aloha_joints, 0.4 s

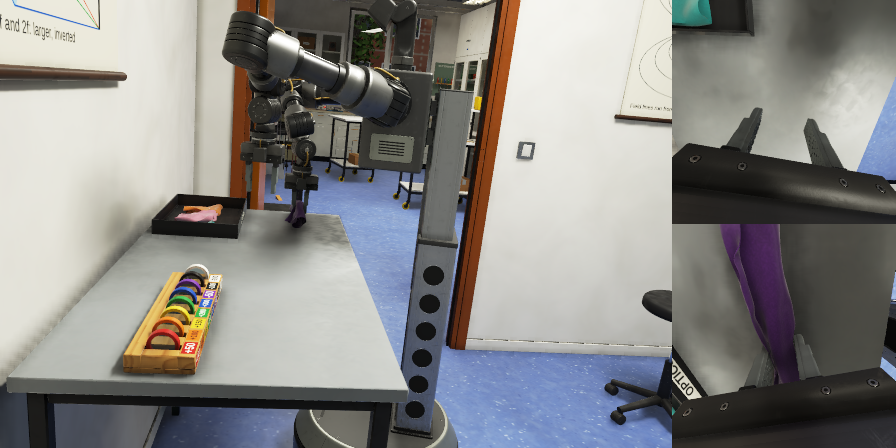R joints 91 8 -117 126 -68 -15 100, 346 -96 51, 0 0 -100, -97 -26 0, 26. L joints 113 40 -115 138 -70 4 98, 381 258 182, 0 0 -100, -100 -5 0, 56. Torso joints 802. Base. Camera -24 1655 464, 13 -96 -25, -98 -16 9
[1.964, 0.691, -2.012, 2.412, -1.226, 0.071, 1.712, 0.51, 1.581, 0.140, -2.034, 2.206, -1.185, -0.260, 1.752, 0.24, 0.802, 0.000, 0.000, 0.000]

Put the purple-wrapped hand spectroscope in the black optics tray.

[1.964, 0.692, -2.012, 2.413, -1.226, 0.070, 1.712, 0.51, 1.674, 0.148, -1.968, 2.214, -1.205, -0.159, 1.760, 0.20, 0.802, 0.000, 0.000, -0.001]
